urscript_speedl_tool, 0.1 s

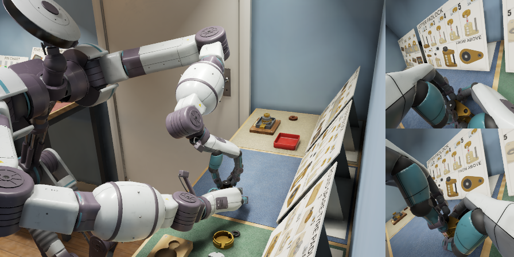R 75 693 1040, 7 48 88, 100 -3 -7, 26, tips 21 34 153, 29 78 154, 5 82 154. L 78 639 1038, 4 100 2, -92 4 -38, 22, tips 21 -31 154, 34 -73 155, 9 -73 155. Camera 726, -2 40 92, 100 5 0

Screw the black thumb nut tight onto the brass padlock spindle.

speedl(in_tool([0.000, 0.000, 0.000, 0.00, 0.00, 0.00]), a=5) # right
rq_move(231) # right
set_thumb([0.000, 0.000, 0.000]) # right
set_index([0.000, 0.000, 0.000]) # right
set_middle([0.000, 0.000, 0.000]) # right
speedl(in_tool([-0.001, 0.005, 0.003, 0.00, 0.00, 0.00]), a=5) # left
rq_move(249) # left
set_thumb([0.015, -0.109, -0.040]) # left
set_index([-0.010, 0.051, -0.016]) # left
set_middle([-0.001, 0.051, -0.026]) # left
